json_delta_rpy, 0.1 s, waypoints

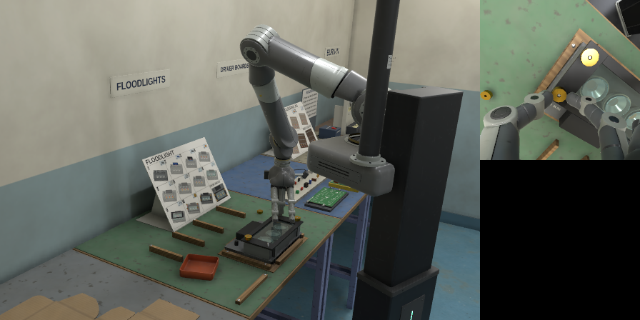R 447 -13 107, 0 -1 -100, -83 55 0, 20, tips 0 -23 176, 30 124 157, 0 20 178, -30 124 157. Base. Camera -789 1114 830, 76 -57 -31, -59 -81 4

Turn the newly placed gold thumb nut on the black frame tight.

{"arm": {"position": {"x": 0.3, "y": 1.9, "z": 3.5}, "rotation": {"roll": -0.2, "pitch": 0.3, "yaw": 0.2}, "grip": 0.15, "thumb": {"thumb_x": 0.0, "thumb_y": -4.6, "thumb_z": 1.4}, "index": {"index_x": 0.0, "index_y": 0.7, "index_z": -0.6}, "middle": {"middle_x": 0.0, "middle_y": -0.7, "middle_z": -0.3}, "ring": {"ring_x": 0.0, "ring_y": -0.4, "ring_z": 0.3}}, "base": {"forward": -0.1, "left": 0.0, "turn_left": 0.0}}
